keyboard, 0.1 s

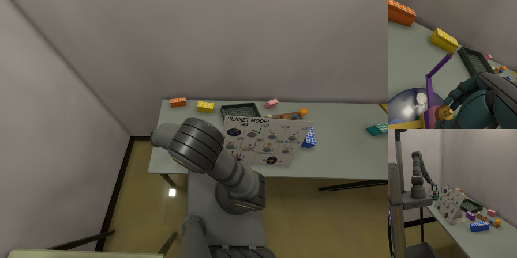R -70 655 327, 0 100 5, 76 -3 65, 25, tips 11 18 105, 18 55 106, 4 56 106. Base. Camera 752, 0 86 52, 100 0 0

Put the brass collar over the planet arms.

> d4 r13 w3 q1 z14 index 0 2 0 middle 0 2 0
